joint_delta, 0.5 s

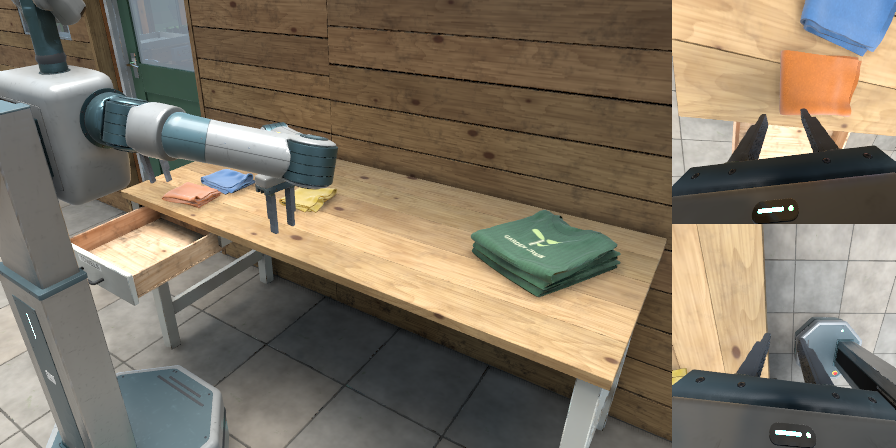R joints 70 75 -87 135 75 -83 -21, 393 -371 941, -1 0 -100, -99 14 1, 50. L joints 26 53 -30 115 67 -97 -120, 495 338 882, 2 -18 -98, 33 -93 18, 62. Torso joints 785. Base. Camera -569 -1301 1648, 70 54 -47, 60 -80 -3

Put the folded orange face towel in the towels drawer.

R500501500501500500500500 L563436433394447514366500 B500500500
